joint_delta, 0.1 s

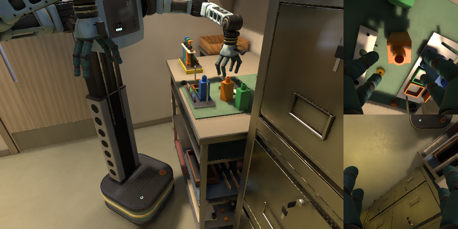R joints 97 95 -74 137 -73 106 134, 303 -330 1209, 0 0 -100, 0 100 0, 112, tips 19 -66 131, 19 66 131, -19 66 131, -19 -66 131. L joints 80 48 -91 89 -96 82 -76, 516 244 1024, -1 0 -100, -45 -89 0, 59, tips 19 38 131, 19 -37 131, -19 -37 131, -19 38 131. Torso joints 841. Base. Camera 822 -736 1402, -47 71 -52, 85 52 -6

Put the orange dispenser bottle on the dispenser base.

L497498498497493493501501t500501500i500500500m500499500r500500500 B500500500
